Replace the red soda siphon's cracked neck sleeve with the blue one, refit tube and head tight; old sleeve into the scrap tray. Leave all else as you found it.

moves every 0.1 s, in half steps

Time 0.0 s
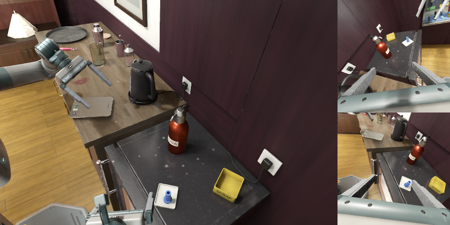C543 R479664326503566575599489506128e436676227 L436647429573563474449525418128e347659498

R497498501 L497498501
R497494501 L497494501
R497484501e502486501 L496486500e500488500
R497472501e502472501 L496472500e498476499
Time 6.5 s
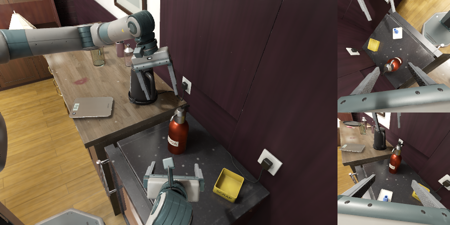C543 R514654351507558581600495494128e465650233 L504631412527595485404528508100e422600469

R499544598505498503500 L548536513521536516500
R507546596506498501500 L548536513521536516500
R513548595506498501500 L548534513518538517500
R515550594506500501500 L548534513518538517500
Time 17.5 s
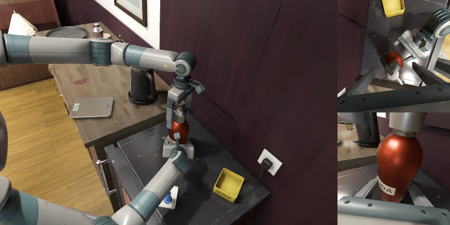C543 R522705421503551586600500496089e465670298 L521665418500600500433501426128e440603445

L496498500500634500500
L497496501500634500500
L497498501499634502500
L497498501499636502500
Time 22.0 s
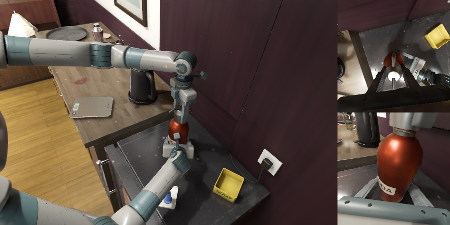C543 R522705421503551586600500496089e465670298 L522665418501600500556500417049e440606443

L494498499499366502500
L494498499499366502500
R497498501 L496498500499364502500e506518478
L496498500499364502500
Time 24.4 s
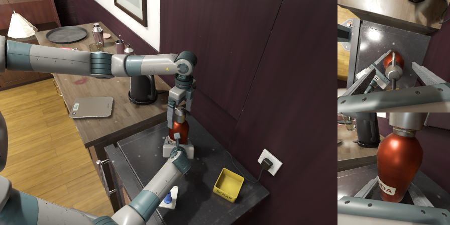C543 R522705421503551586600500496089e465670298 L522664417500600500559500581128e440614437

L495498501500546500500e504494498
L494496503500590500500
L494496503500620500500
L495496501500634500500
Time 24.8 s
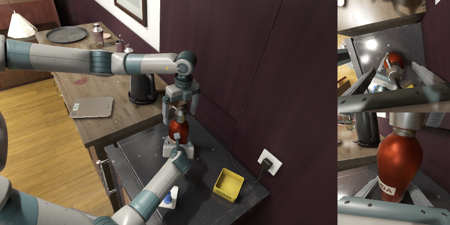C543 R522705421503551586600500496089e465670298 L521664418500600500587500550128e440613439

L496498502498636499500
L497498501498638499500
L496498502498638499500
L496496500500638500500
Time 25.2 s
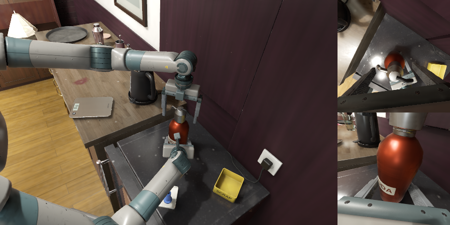C543 R522705421503551586600500496089e465670298 L521664418500600500592500461128e440609441

L496498500500638500500e503484502
L497496498498638499500
L497498501498636499500
L497498501498636499500
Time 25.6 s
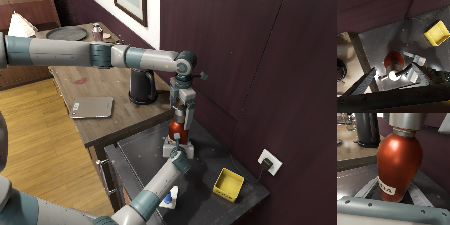C543 R522705421503551586600500496089e465670298 L521664418500600500534500406128e440606443

L497498501498638499500
L497496501498638499500
L496496500500638500500
L496498500501636498500
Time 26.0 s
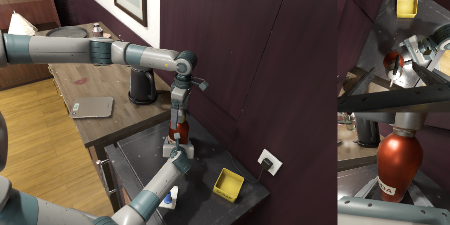C543 R522705421503551586600500496089e465670298 L521664418500600500454500411128e440602444

L496498500501638498500
L496498500498638499500e504492498
L497498501499638502500
L497498501500636500500
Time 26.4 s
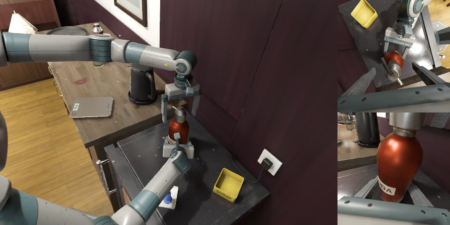C543 R522705421503551586600500496089e465670298 L521664418500600500403500474128e440600445

L497498498500638500500
L496496500500638500500
L497496501500638500500
L497498501498638499500
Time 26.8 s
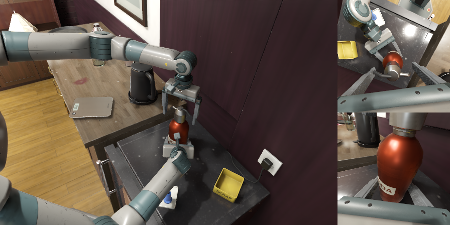C543 R522705421503551586600500496089e465670298 L521664418500600500415500553128e440598446

L498498499498638499500
L498498499500636500500
L499496497500636500500e506494490
L499498497500630500500
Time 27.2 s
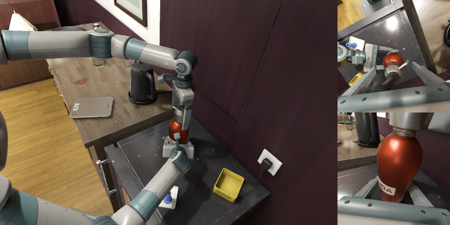C543 R522705421503551586600500496089e465670298 L522664418500600500481500598128e440596446

L498498496500592500500
L497498498500548500500
hold
hold
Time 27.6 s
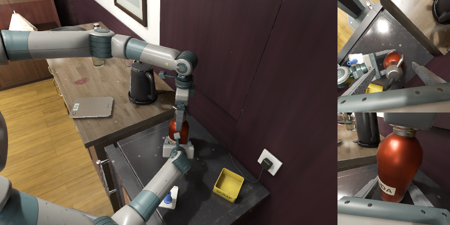C543 R522705421503551586600500496089e465670298 L522664417500600500512500599128e441595446

hold
L497498501
L497498501500500500460
L497498501500500500460
L496498500500500500460
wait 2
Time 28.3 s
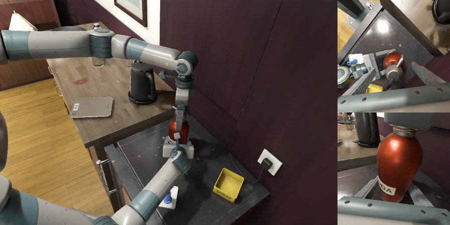C543 R522705421503551586600500496089e465670298 L522664417500600500512500599126e441595445

L497498501500500500460
L497498501500500500460
L497498501500500500460
L496496500501500498460
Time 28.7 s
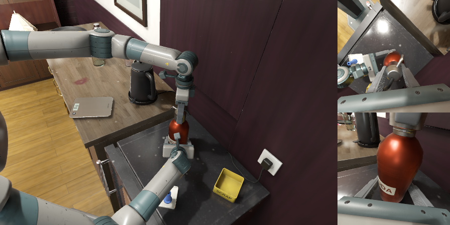C543 R522705421503551586600500496089e465670298 L522664417499600500512500599049e441595445

L496496500501500498490
L496496500500476500490
L497496501500432500490
L497496501500392500500
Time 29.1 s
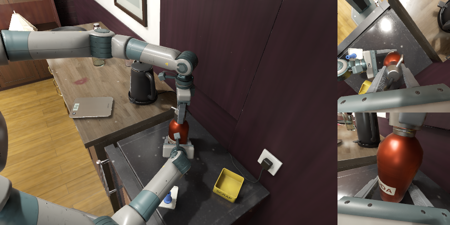C543 R522705421503551586600500496089e465670298 L522664418500600500489500599049e441595445

L496496500500372500500
L496496500501364498500e501516494
L496496500500362500500
L497496501500362500500
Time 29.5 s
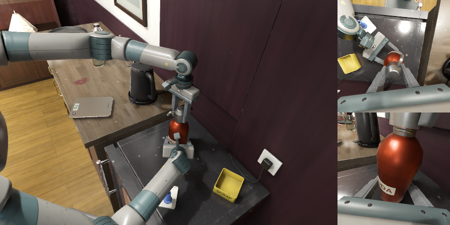C543 R522705422503551586600500496089e465670298 L522664417500600500421500561049e440597446

L497496501502362501500
L496496500502362501500
L496496500502362501500
L496496500502362501500
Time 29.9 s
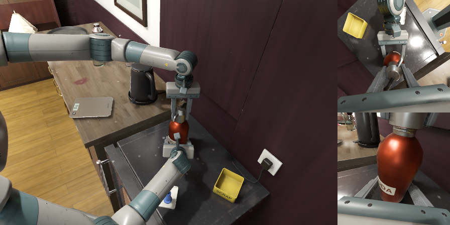C543 R522705422503551586600500496089e465670298 L522664417501600500401500483049e440599445

L496496500502362501500
L496496500501362503500e503518483
L496496500499362502500
L496496500499362502500
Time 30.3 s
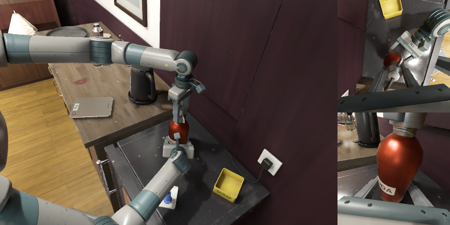C543 R522705422503551586600500496089e465670298 L522664418501600500446500416049e440602444

L494496499499362502500
L494496499499362502500
L494496499499362502500
L494496499499362502500
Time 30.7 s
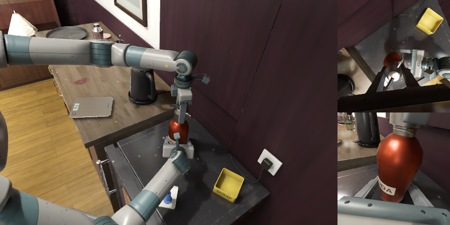C543 R522705421503551586600500496089e465670298 L522664418501600501525500403049e440604443

L494496499499362502500
L496496500499364502500
L497496498497364501500e505520480
L497496498497362501500
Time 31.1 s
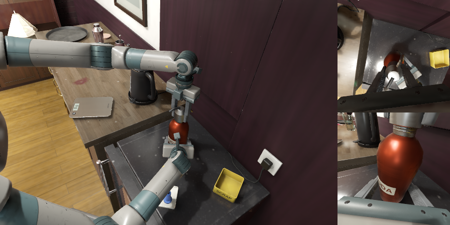C543 R522705421503551586600500496089e465670298 L522664418500600501588500452049e440607442

L495494497497362501500
L495494497498362499500
L496492500498362499500
L496492500497362501500
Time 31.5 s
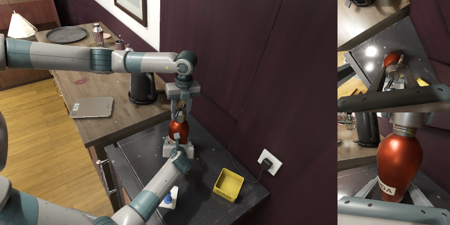C543 R522705421503551586600500496089e465670298 L522664418500600501595500532049e440610440

L496490500498362499500
L497490498500386500500
L497492498500430500500
hold
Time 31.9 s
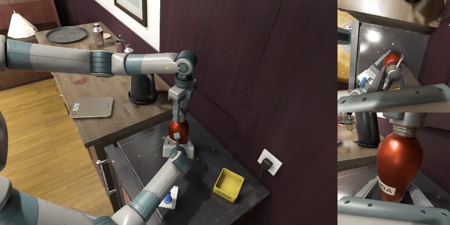C543 R522705421503551586600500496089e465670298 L522663417500600501560500580049e440613438

hold
hold
hold
L496498500
hold
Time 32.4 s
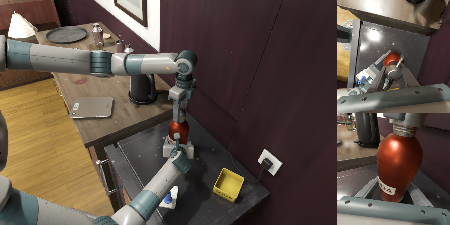C543 R522705421503551586600500496089e465670298 L522664417500600500559500581049e440613438

hold
hold
L496498500
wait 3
L496498500500500500540
L496498500500500500540
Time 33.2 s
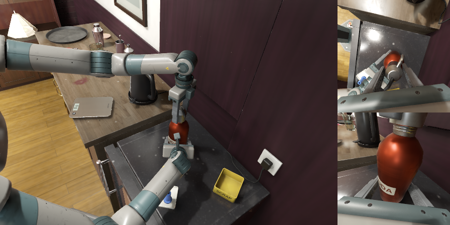C543 R522705421503551586600500496089e465670298 L522664417500600500559500581076e440613438

L497498501500500500540
L497498501500500500539
hold
hold
hold
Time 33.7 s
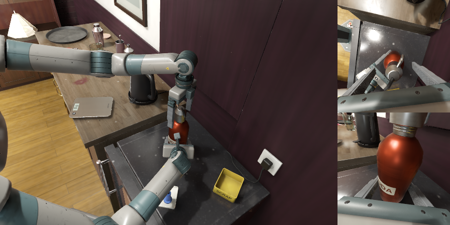C543 R522705421503551586600500496089e465670298 L522664417500600500559500581128e440613437

L496496500498528499500
L496494502498572499500
L495494504498610499500
L495496504500628500500
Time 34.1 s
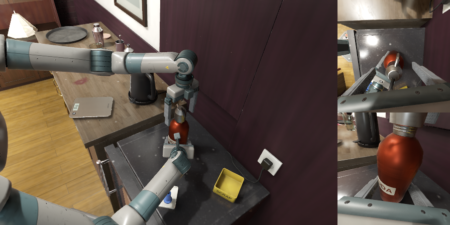C543 R522705421503551586600500496089e465670298 L522663418500600500577500564128e440611439

L495500504500634500500
L496500502500636500500
L496500502498636499500
L496498500498636499500
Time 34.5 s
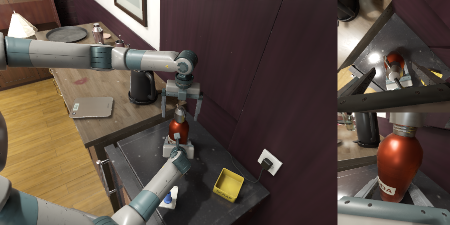C543 R522705421503551586600500496089e465670298 L522664418499600500598501479128e440607441

L496496500498636499500
L496498500498636499500
L497498501500636500500e500488500
L497498501499636497500
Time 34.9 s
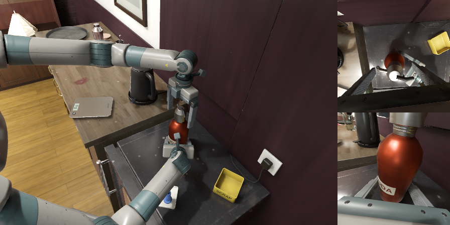C543 R522705421503551586600500496089e465670298 L521664418500600500552500415128e440604443

L497498501498636499500
L496498500500636500500
L496496500500636500500
L496496500500636500500
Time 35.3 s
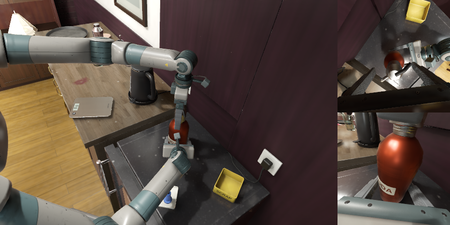C543 R522705421503551586600500496089e465670298 L521664418500600500473500404128e440602444

L497496501498636499500
L496498500498636499500
L497498501498636499500
L497498498500636500500
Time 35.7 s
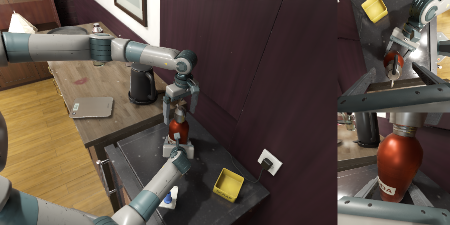C543 R522705421503551586600500496089e465670298 L521664418500600500411500453128e440599446

L498498496500636500500
L499498495500636500500e507496488
L499498497500608500500
L497498498500564500500
